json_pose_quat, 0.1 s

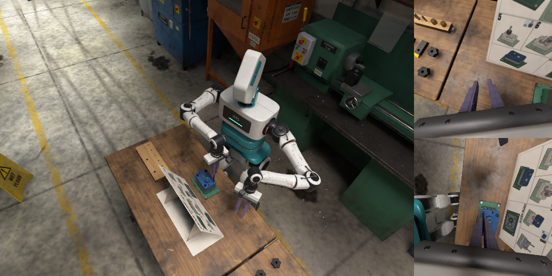R 420 94 1053, 0 -1 -100, 98 -20 0, 5. L 489 342 1001, 34 8 -94, 22 -98 0, 26. Base. Camera 1111 630 2310, -50 -44 -75, -69 72 4
{"right": {"position": [0.420, 0.094, 1.053], "rotation": [0.003, 0.775, 0.632, -0.004], "gripper": 0.005}, "left": {"position": [0.489, 0.342, 1.001], "rotation": [0.020, -0.978, -0.108, -0.175], "gripper": 0.026}, "base": [0.000, 0.000, 0.000]}

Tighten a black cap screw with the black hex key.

{"right": {"position": [0.420, 0.093, 1.047], "rotation": [0.005, 0.775, 0.631, -0.004], "gripper": 0.000}}
